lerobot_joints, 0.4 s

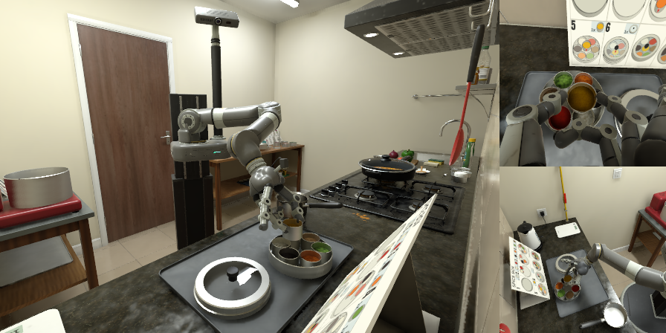R joints -61 83 -77 107 113 75 -16, 762 155 123, 66 27 -70, 40 -92 3, 49, tips 0 -39 176, 30 126 155, 0 33 178, -30 -25 119. Torso joints 851. Camera 1299 -174 419, -91 35 -22, 36 93 0
{"j1.pos": -61.3, "j2.pos": 83.5, "j3.pos": -77.2, "j4.pos": 106.7, "j5.pos": 113.1, "j6.pos": 74.6, "j7.pos": -16.4, "grip.pos": 32, "thumb_x.pos": 0.0, "thumb_y.pos": -39.3, "thumb_z.pos": 175.9, "index_x.pos": 30.3, "index_y.pos": 125.9, "index_z.pos": 155.3, "middle_x.pos": 0.0, "middle_y.pos": 33.5, "middle_z.pos": 178.2, "ring_x.pos": -30.3, "ring_y.pos": -25.2, "ring_z.pos": 119.0, "t1.pos": 850.8}

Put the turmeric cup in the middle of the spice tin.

{"j1.pos": -62.1, "j2.pos": 84.9, "j3.pos": -75.5, "j4.pos": 104.3, "j5.pos": 115.4, "j6.pos": 71.9, "j7.pos": -14.9, "grip.pos": 23, "thumb_x.pos": 0.0, "thumb_y.pos": -31.8, "thumb_z.pos": 174.3, "index_x.pos": 30.3, "index_y.pos": 125.9, "index_z.pos": 155.3, "middle_x.pos": 0.0, "middle_y.pos": 21.9, "middle_z.pos": 175.4, "ring_x.pos": -30.3, "ring_y.pos": -24.8, "ring_z.pos": 118.6, "t1.pos": 850.8}
